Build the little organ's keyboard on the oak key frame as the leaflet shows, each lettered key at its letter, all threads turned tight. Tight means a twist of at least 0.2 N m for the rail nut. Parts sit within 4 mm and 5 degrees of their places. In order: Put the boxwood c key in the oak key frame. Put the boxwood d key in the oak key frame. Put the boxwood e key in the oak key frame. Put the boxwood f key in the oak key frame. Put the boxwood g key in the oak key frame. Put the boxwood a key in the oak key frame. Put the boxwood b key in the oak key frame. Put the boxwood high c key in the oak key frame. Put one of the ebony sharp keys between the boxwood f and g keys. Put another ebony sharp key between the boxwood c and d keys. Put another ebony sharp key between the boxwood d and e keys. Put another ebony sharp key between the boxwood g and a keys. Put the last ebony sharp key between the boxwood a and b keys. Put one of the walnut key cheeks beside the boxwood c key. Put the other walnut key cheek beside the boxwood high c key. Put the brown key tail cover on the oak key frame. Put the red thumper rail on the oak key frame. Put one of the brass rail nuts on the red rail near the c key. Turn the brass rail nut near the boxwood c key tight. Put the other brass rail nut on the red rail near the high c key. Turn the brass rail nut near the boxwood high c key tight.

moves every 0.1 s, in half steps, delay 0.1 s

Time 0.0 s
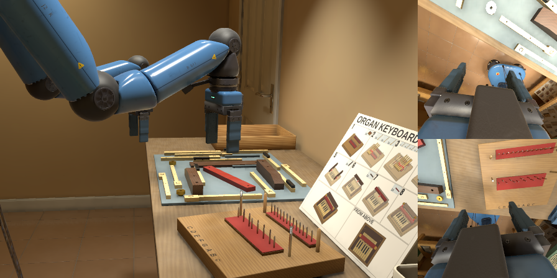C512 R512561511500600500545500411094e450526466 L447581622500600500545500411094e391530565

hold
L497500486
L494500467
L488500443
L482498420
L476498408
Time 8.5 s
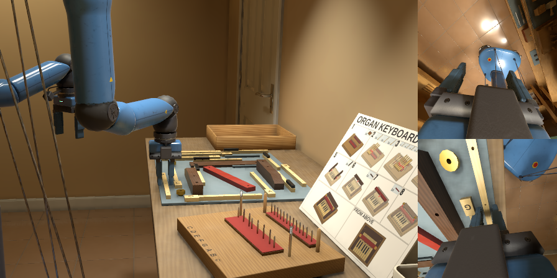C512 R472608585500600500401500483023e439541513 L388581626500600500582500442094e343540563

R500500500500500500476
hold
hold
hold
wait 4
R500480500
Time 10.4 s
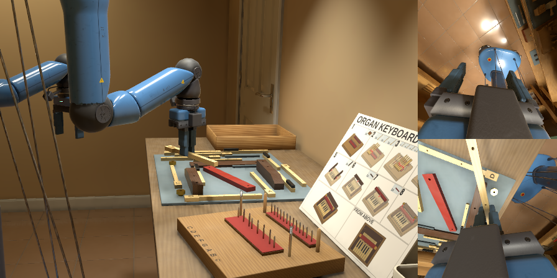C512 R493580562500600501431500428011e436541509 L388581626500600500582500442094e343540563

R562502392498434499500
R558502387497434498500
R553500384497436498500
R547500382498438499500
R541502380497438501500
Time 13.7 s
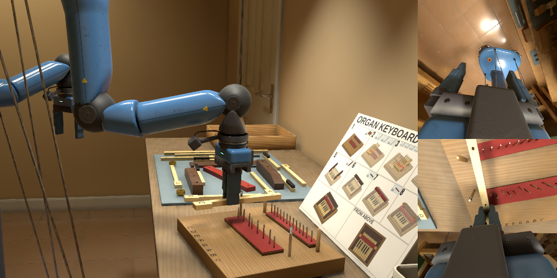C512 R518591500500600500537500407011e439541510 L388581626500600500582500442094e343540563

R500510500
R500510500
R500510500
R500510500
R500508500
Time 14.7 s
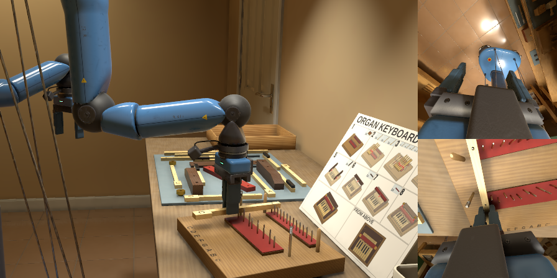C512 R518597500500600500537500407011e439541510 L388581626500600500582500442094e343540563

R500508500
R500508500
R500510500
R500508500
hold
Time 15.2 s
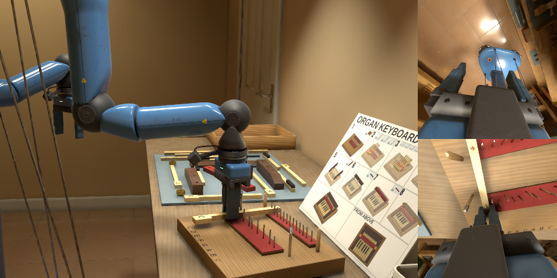C512 R518599500500600500537500407011e439541510 L388581626500600500582500442094e343540563

hold
R498500499500500500510
R498500499500500500507
hold
hold
hold
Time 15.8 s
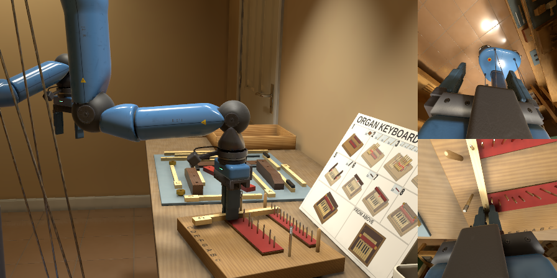C512 R518600500500600500537500407017e438541510 L388581626500600500582500442094e343540563

hold
hold
hold
R500480500
R502458501500500500482
R509436504
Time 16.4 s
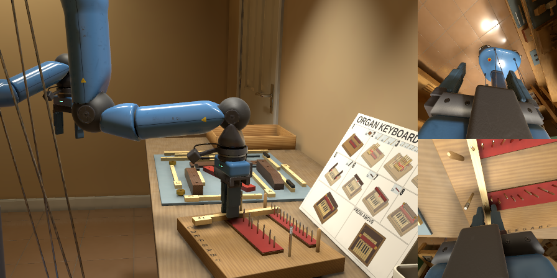C512 R518597500500600500537500407018e438541510 L388581626500600500582500442094e343540563

R522426508
R546446517
R567478526
R565514525
R548540518
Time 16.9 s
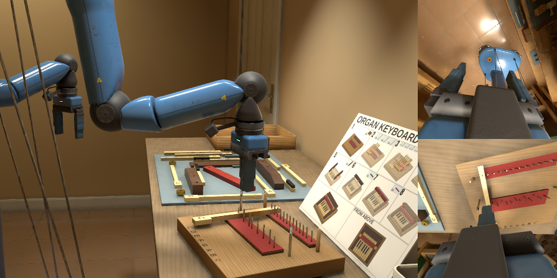C512 R530586505500600500537500407000e452540509 L388581626500600500582500442094e343540563

R526546508
R506538502
R498520499
hold
hold
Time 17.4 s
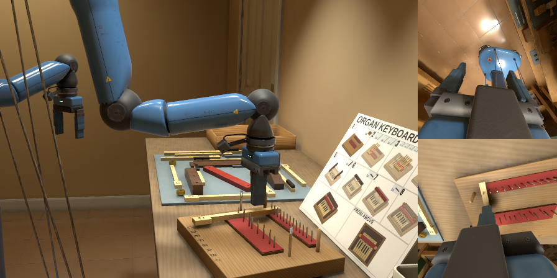C512 R534594506500600500537500407000e454539509 L388581626500600500582500442094e343540563

hold
hold
hold
R499502502
R499506502
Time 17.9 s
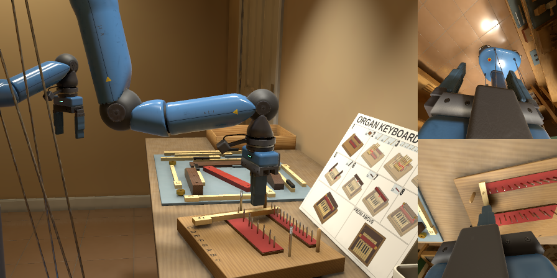C512 R534594506500600500537500407000e454539509 L388581626500600500582500442094e343540563

R500510500
R500510500
R500510500
R500510500
R500508500
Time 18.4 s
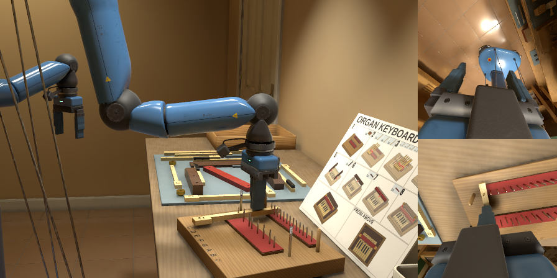C512 R534596506500600500537500407000e454539509 L388581626500600500582500442094e343540563

R500504500
R500502500
hold
hold
R500482500
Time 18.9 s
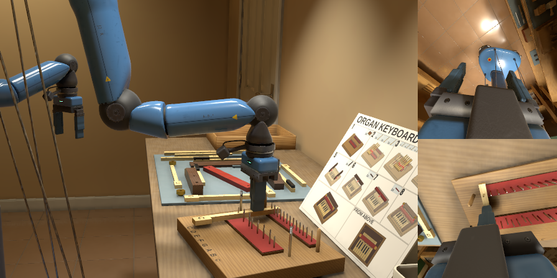C512 R534597506500600500537500407000e454539509 L388581626500600500582500442094e343540563

R499462502500500500525
R496450509
R489448524
R474456555500502500500
R461470585500506500500
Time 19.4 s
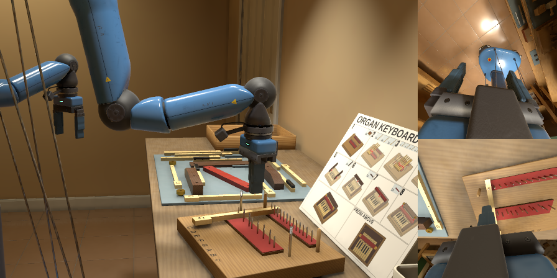C512 R532586510500600500536500407000e453539510 L388581626500600500582500442094e343540563

R451484602500512500500
R448494610500516500500
R447500612502516501500
R448504610502516501500
R454520599502516501500
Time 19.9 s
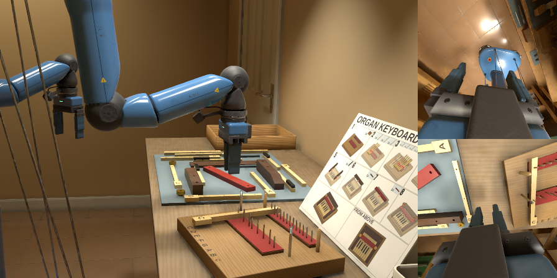C512 R518583539501600499525499403025e445540512 L388581626500600500582500442094e343540563

R462536583502512501500
R477548552502508501500
R489548524
R495538507502502501500
R499522502
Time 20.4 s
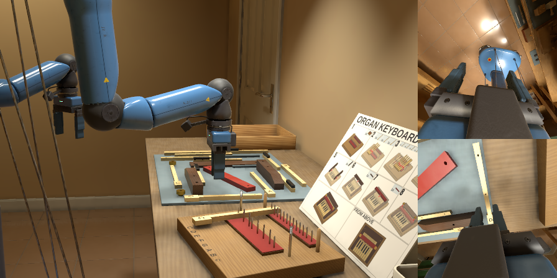C512 R511593555500600499517499401025e443540513 L388581626500600500582500442094e343540563

R500508500
hold
hold
R500514500
R500530500500502500500
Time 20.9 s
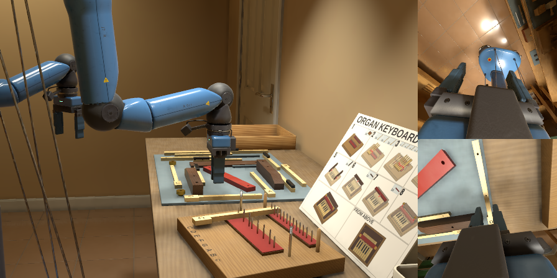C512 R511596555500600500516500401025e443540513 L388581626500600500582500442094e343540563

R499544497
R501552498
R500542500
R499524502
R500510500
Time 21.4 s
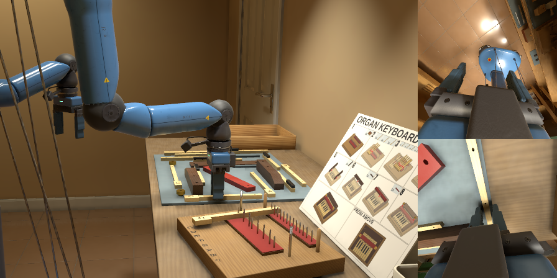C512 R511607555500600500515500401025e443540513 L388581626500600500582500442094e343540563

hold
R500500500
R500500500501500498475
hold
hold
hold
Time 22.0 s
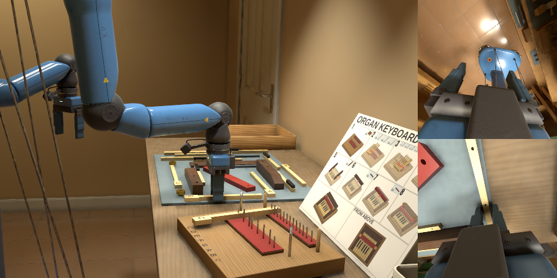C512 R511608555500600500515500401024e443540513 L388581626500600500582500442094e343540563

hold
hold
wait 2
R500478500
R498454499
R500428490499498502500
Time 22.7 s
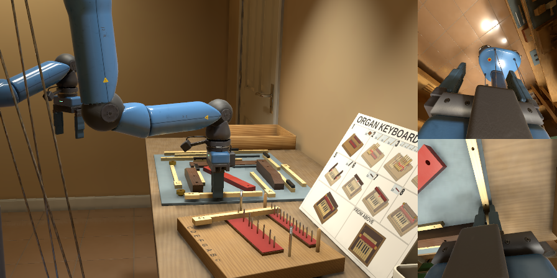C512 R511605555501600500515500401011e443541513 L388581626500600500582500442094e343540563

R503410475499496502500
R510414444500494500500
R514430410500490500500
R515456386499486502500
R518478374497486501500
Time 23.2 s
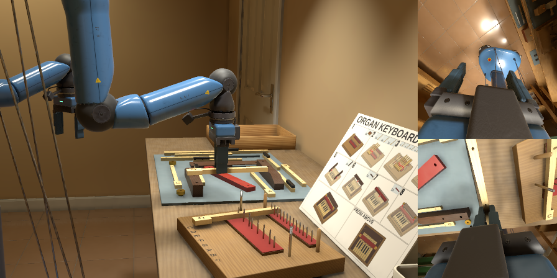C512 R513584540500600501522501402011e440541511 L388581626500600500582500442094e343540563

R521492371497486501500
R518500372497486501500
R518506374497486501500
R518510382497488501500
R513522407
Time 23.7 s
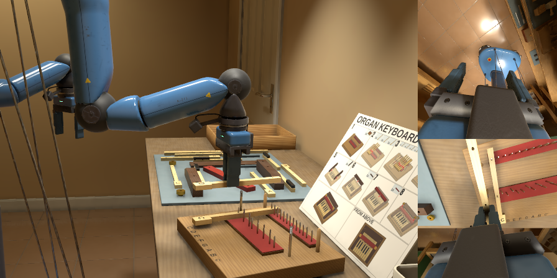C512 R519583505500600501535501406011e440541510 L388581626500600500582500442094e343540563

R509534438498498499500
R505532467498498499500
R501526488
R499518497
R500512500
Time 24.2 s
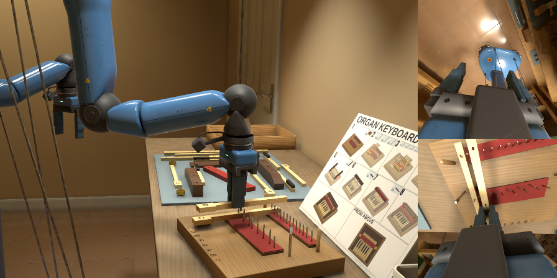C512 R520591493500600500537500407011e442541509 L388581626500600500582500442094e343540563

hold
hold
hold
hold
hold
R500502500
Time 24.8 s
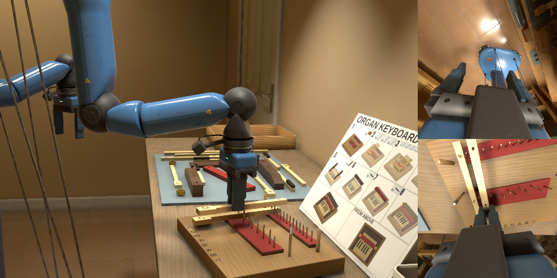C512 R520592493500600500537500407011e442541509 L388581626500600500582500442094e343540563

R500504500
R500506500
hold
R500506500
R500508500
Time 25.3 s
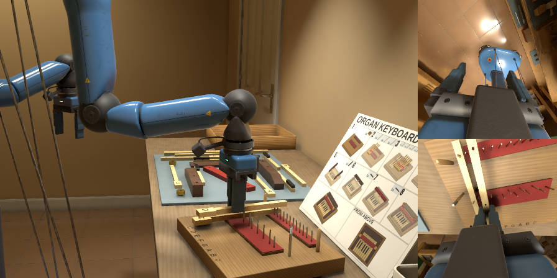C512 R520593493500600500537500407011e442541509 L388581626500600500582500442094e343540563

R500508500
R498510499
R498510499
R500508500
R500510500
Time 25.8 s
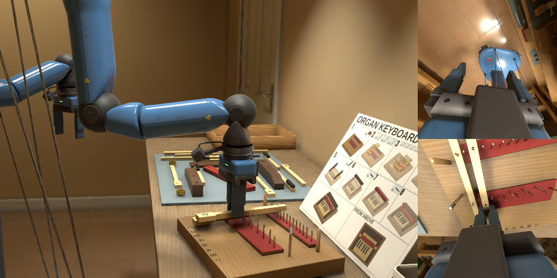C512 R520596493500600500537500407011e442541509 L388581626500600500582500442094e343540563

R500510500
R500508500
R500508500
R500510500
R500510500
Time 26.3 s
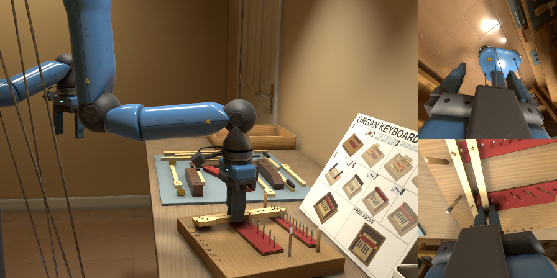C512 R520598493500600500537500407011e442541509 L388581626500600500582500442094e343540563

R500506500
hold
hold
R498502499500500500510
R498502499500500500507
hold
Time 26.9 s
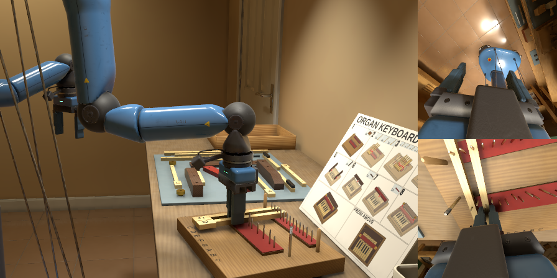C512 R520600493501600500537500407013e442541509 L388581626500600500582500442094e343540563

R500500500
hold
hold
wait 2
R500480500
R502462501500500500506
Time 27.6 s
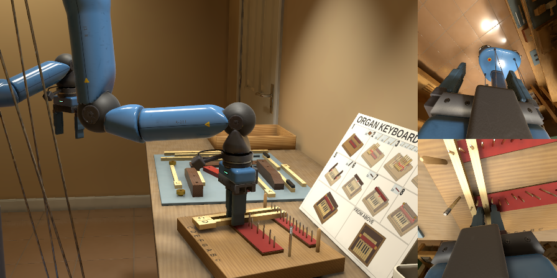C512 R520600493500600500537500407018e442541509 L388581626500600500582500442094e343540563

R507454500
R518450502
R543444515500504500500
R567442529500510500500
R582444547499522502500
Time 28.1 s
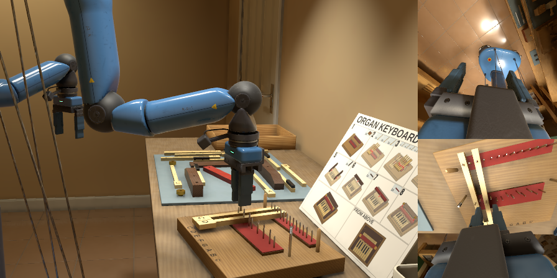C512 R525587495501600500536500407024e447540508 L388581626500600500582500442094e343540563

R586446562502536501500
R584450572502544501500
R579452576500550500500
R573454581501556498500
R569454586501562498500
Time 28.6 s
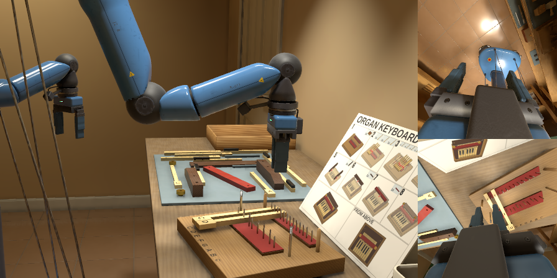C512 R548572512500600499501499400024e471534511 L388581626500600500582500442094e343540563

R567452590501568498500
R564450590501574498500
R560450590500576500500
R557448590501578498500
R553446592501578498500
